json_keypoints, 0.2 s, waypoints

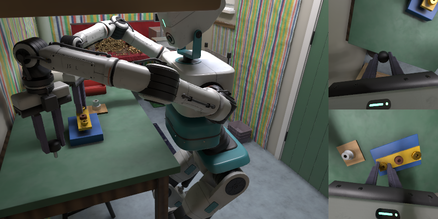R 493 -80 83, 0 0 -100, 38 93 0, 27. L 559 261 145, 0 0 -100, -83 -55 0, 35. Base. Camera 429 913 561, -25 -85 -46, -96 27 1
{"right": {"points": [493.5, -79.4, 203.3, 484.4, -101.5, 83.4, 502.1, -58.2, 83.2]}, "left": {"points": [559.2, 261.6, 264.9, 536.2, 245.9, 145.0, 581.7, 276.0, 144.8]}, "base": [0.0, 0.0, 0.000]}

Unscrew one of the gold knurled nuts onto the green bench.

{"right": {"points": [493.2, -80.5, 204.7, 495.3, -97.4, 84.6, 490.9, -62.5, 84.8]}, "left": {"points": [559.0, 262.0, 265.6, 541.0, 248.6, 145.7, 577.4, 272.7, 145.5]}, "base": [0.5, 0.0, -0.001]}
